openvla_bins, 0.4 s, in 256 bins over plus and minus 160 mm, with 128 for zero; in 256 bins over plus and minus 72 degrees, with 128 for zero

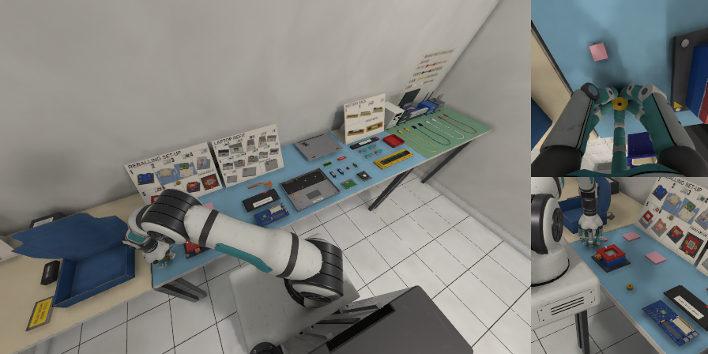R -477 383 849, 0 64 77, 74 52 -43, 20, tips 0 -18 146, 17 -6 146, 11 15 146, -11 15 146, -17 -5 145. Base. Camera 916, 0 -64 -77

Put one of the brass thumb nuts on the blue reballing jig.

129 114 112 128 128 128 9 128 128 128 128 128 128 128 128 128 128 128 128 128 128 128 128 128 128
